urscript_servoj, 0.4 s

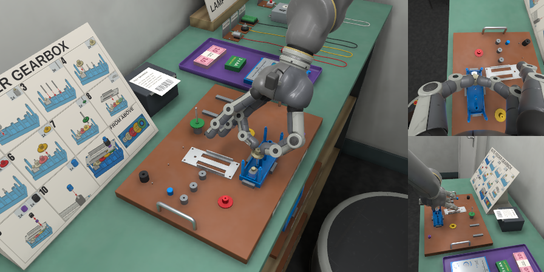R joints 4 22 50 128 39 22 -12, 359 437 97, -4 61 -79, 99 10 3, 3, tips 0 -15 158, 30 96 176, 0 11 160, -30 98 175. Torso joints 674. Camera 82 857 624, 51 -50 -70, -73 -68 -5
servoj([0.0622, 0.3828, 0.8643, 2.2258, 0.6816, 0.3836, -0.2061])
rq_move(249)
set_thumb([0.000, -0.015, 0.158])
set_index([0.030, 0.096, 0.176])
set_middle([0.000, 0.011, 0.160])
set_ring([-0.030, 0.098, 0.175])
set_torso([0.674])

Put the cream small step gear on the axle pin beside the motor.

servoj([0.0616, 0.4096, 0.8667, 2.2316, 0.6909, 0.3527, -0.2157])
rq_move(255)
set_thumb([0.000, -0.012, 0.156])
set_index([0.030, 0.095, 0.176])
set_middle([0.000, 0.006, 0.157])
